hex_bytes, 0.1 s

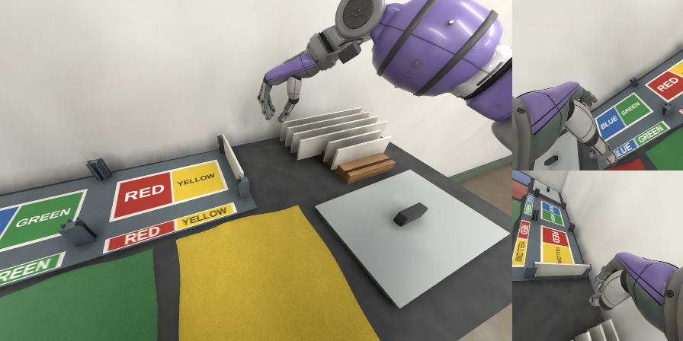R 45 205 429, -11 99 4, -94 -11 33, 13, tips 15 33 125, 21 61 125, 4 61 125, -12 61 121. L -454 107 109, 0 100 0, 34 0 -94, 96, tips 15 12 123, 21 -106 124, 4 -106 125, -12 -107 122. Base. Head -20 41. Camera 335, 0 66 75, 100 0 0

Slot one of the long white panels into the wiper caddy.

79F7B77E97F57F08B2DD2800800800800800800800800800800800800800800800800800800000800800800800800800800800800800800800800800800800800
